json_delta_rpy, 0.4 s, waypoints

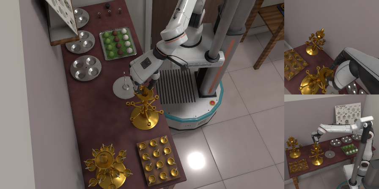R 363 493 317, 0 1 -100, 92 40 0, 13, tips 21 40 176, 22 87 178, 10 63 89, -14 61 79, -31 59 72. Base. Camera 413 1077 1358, -3 -47 -88, -100 7 0

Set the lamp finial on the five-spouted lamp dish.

{"arm": {"position": {"x": 0.3, "y": -0.3, "z": -5.1}, "grip": 0.00, "thumb": {"thumb_x": 0.9, "thumb_y": 5.9, "thumb_z": -1.5}, "index": {"index_x": 1.0, "index_y": -5.8, "index_z": -1.7}, "middle": {"middle_x": -0.1, "middle_y": -0.5, "middle_z": 0.6}, "ring": {"ring_x": -0.2, "ring_y": 0.4, "ring_z": -0.3}, "little": {"little_x": 0.5, "little_y": 0.0, "little_z": 0.0}}}
